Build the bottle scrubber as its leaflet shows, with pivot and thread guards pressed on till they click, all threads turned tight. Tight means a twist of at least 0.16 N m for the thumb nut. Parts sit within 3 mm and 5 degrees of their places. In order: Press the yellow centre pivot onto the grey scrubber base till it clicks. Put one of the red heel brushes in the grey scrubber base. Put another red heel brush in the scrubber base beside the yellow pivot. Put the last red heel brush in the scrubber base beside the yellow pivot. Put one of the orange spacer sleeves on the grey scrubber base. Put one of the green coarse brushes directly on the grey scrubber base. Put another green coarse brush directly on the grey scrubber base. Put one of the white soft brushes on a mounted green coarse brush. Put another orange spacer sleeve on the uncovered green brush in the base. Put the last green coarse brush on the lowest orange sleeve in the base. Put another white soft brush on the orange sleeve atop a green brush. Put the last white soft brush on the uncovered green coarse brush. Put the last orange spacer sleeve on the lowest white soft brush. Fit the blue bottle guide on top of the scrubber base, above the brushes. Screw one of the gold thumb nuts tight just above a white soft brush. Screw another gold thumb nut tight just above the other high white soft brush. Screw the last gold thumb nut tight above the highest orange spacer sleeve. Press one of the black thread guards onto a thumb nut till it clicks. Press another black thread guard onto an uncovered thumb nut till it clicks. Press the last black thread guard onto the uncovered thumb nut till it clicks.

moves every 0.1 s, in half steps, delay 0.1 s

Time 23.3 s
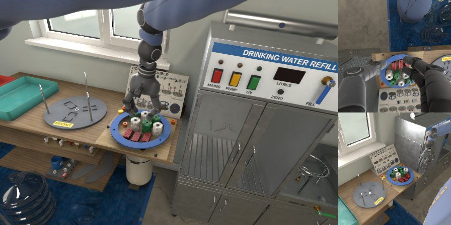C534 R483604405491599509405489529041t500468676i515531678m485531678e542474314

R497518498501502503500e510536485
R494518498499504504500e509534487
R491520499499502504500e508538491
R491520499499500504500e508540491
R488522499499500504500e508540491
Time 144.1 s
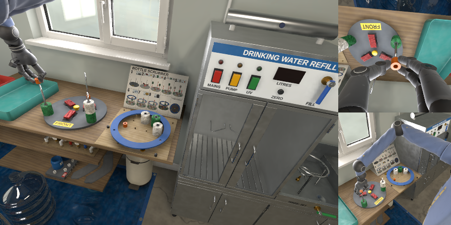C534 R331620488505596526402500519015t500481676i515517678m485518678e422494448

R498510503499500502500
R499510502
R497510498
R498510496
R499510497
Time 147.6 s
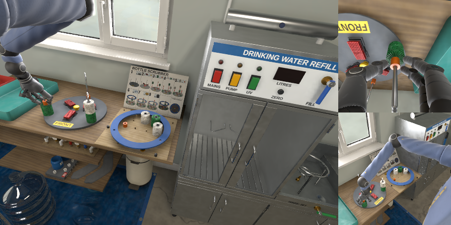C534 R331656489506593536402499519035t500472676i515532678m485527679e415518449

hold
hold
R497478491
R496454485t500495501i500503500m500504500
R496426481t500487501i500512500m500513500e508446503
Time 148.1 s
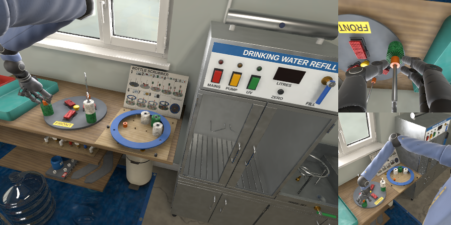C534 R330651487506593536402499519034t500471676i515528678m485528679e416515449

R497408479498500499500t500486500i500513500m500514500
R498398484
R504398491m500505499e515432496
R528414483501496498500e540434491
R557436469501492498500e568444486
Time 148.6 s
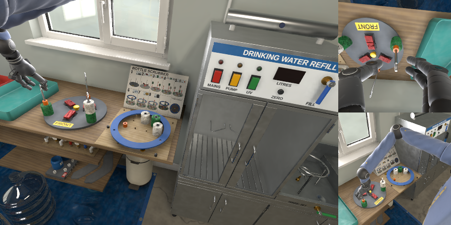C534 R332625483506593537402499518061t500457677i515541678m485541678e423496448

R582468457501492498500e587464482
R593496452501490498500e597486479
R593512452501488498500e601502476
R591518451500490500500e601506472
R592522449500490500500e602510467
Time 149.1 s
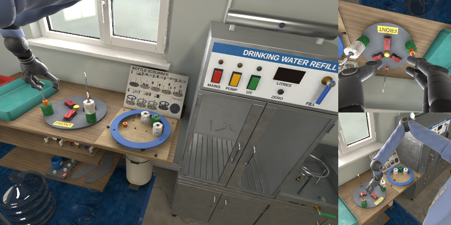C534 R357622471502592539400499508062t500457677i515541678m485542678e449492442

R592522449501490498500e602516463
R592520449501488498500e601514457
R590522450500488500500e607516449
R591520451500490500500e610518441
R591520451502490501500e614522432
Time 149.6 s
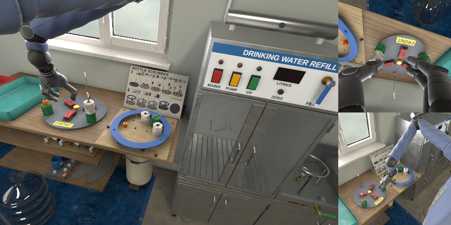C534 R383628457498592540400500497062t500457677i515541678m485542678e479496429

R594520455503488499500e621524418
R593520462503488499500e623526404
R593520474502490501500e621526393
R593520484502488501500e617526388
R595522495502488501500e607522377
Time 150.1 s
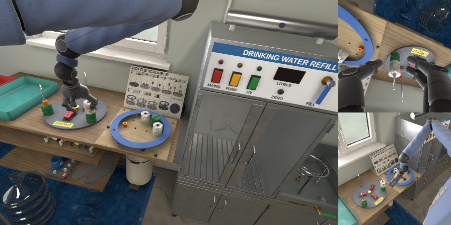C534 R410634449494591542401500486062t500457677i515541678m485542678e511503403

R596522507502488501500
R597520520502488501500
R596520529502488501500e571538381
R595520538503488502500e560540391
R595518542504490501500e546536408
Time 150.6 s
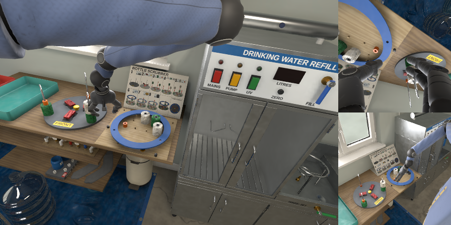C534 R437639455488590542403499475062t500457677i515541678m485542678e532511372

R593518544503490499500
R592520543502488501500
R592518543503488502500
R593518541504490501500
R593518541504490501500e507498478
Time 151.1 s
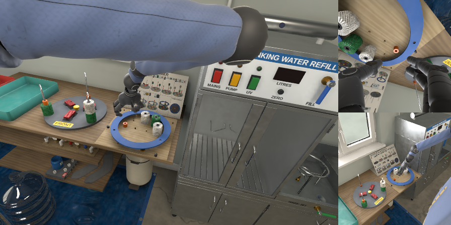C534 R464645468483589542407499464062t500457677i515541678m485542678e538515358

R592518543503490499500
R592518546503490499500
R593522541503490499500
R591522540504490501500
R583524537504490501500e494504515
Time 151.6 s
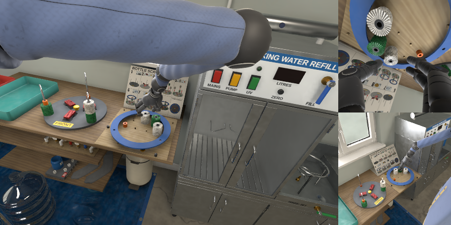C534 R490650480478588542411500455062t500457677i515541678m485542678e538516357

R559524528503494499500
R532522514501498498500
R513516502
hold
hold
